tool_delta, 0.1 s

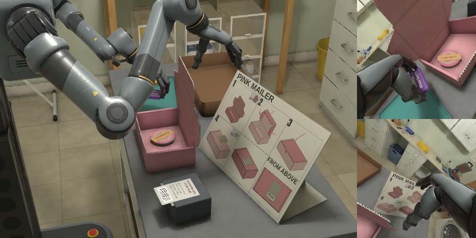R 101 671 1282, 0 100 -1, 97 1 23, 96, tips 17 -13 122, 29 106 123, 6 107 125, -18 107 121. L -109 931 1550, 0 100 -1, -99 0 17, 70, tips 16 -5 124, 28 -91 124, 6 -92 124, -16 -88 121. Base. Camera 1044, -1 56 83, 100 1 0

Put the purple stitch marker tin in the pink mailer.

R500500500t500500500 L535484495500500530485t501485500i499511500m500503500r500502500 B500500500
